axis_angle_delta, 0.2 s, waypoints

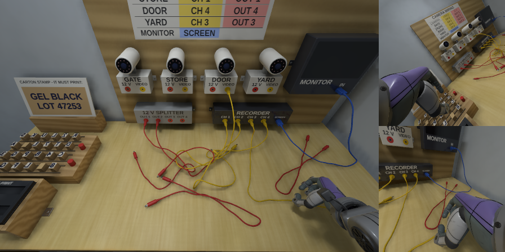R 393 -322 45, 33 31 -89, 70 -72 0, 10, tips 18 29 105, 18 64 107, 6 43 74, -10 40 65. L 382 460 222, 35 -14 -93, -86 35 -38, 17, tips 15 -24 124, 16 -69 125, 6 -43 74, -10 -40 66. Base. Head 0 43. Camera 178 0 514, 74 0 -68, 0 -100 0

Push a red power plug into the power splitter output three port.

right position: 0.0 0.0 0.0; rotation: 0.48 0.83 -0.30 0.1; gripper: 1.2; thumb: 0.0 -0.2 0.1; index: 0.0 0.3 0.1; middle: 0.0 0.0 0.1; ring: 0.0 0.0 0.1
left position: 0.0 0.0 0.0; gripper: 1.7; thumb: 0.0 0.0 0.0; index: 0.0 0.0 0.0; middle: -0.1 0.0 0.0; ring: 0.0 0.0 0.0
base: 0.0 0.0 0.0
